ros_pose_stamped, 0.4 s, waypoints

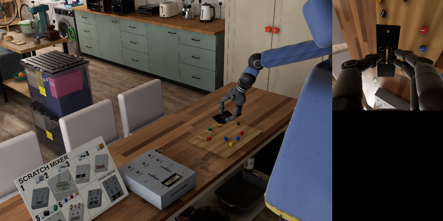R 745 -484 142, 43 12 -90, -90 4 -43, 34, tips 0 -28 177, 15 28 179, -15 28 179. Base. Camera -264 1044 1087, 62 -64 -45, -74 -68 -5
pose: {position: {x: 0.7452, y: -0.4836, z: 0.1418}, orientation: {x: -0.683, y: 0.693, z: -0.112, w: 0.200}}
gripper: {position: 0.0336}
thumb: {thumb_x: 0.0000, thumb_y: -0.0278, thumb_z: 0.1766}
index: {index_x: 0.0152, index_y: 0.0281, index_z: 0.1788}
middle: {middle_x: -0.0152, middle_y: 0.0285, middle_z: 0.1785}
base: {forward: 0.0000, left: 0.0000, turn_left: 0.000}

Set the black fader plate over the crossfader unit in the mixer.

pose: {position: {x: 0.7160, y: -0.3311, z: 0.1689}, orientation: {x: -0.633, y: 0.644, z: -0.081, w: 0.422}}
gripper: {position: 0.0189}
thumb: {thumb_x: 0.0000, thumb_y: -0.0144, thumb_z: 0.1720}
index: {index_x: 0.0152, index_y: 0.0155, index_z: 0.1753}
middle: {middle_x: -0.0152, middle_y: 0.0159, middle_z: 0.1750}
